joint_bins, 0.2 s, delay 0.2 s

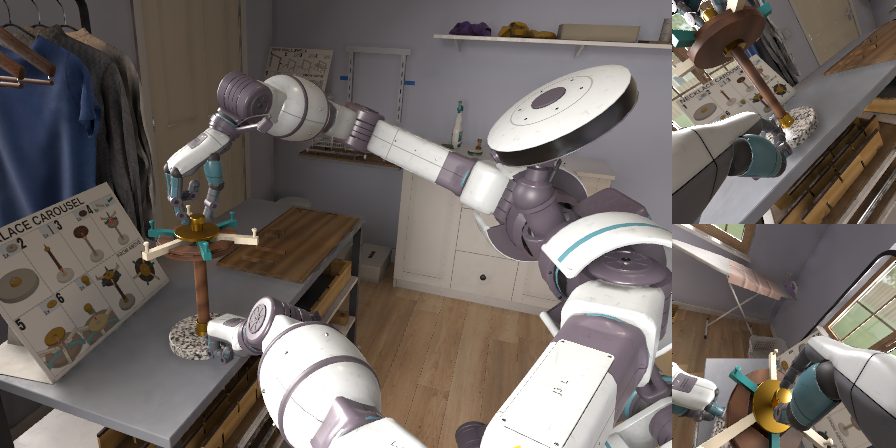R joints 141 37 -84 95 87 -71 29, 812 -39 1115, 1 1 -100, 85 53 1, 12, tips 19 35 154, 25 80 155, 9 55 88. L joints 115 53 -90 118 49 -42 43, 741 68 830, 20 -16 -97, -76 59 -26, 0, tips 45 -96 117, 40 -136 149, 8 -50 80. Torso joints 299. Base. Camera 538 864 1469, 0 -93 -37, -100 -1 4

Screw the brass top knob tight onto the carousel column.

128 128 128 128 128 128 128 40 124 127 128 132 129 128 128 128 128 128 128 128 128 128 128 128 0 128 128 128 128 128 128 128 128 128 128 128 128 128
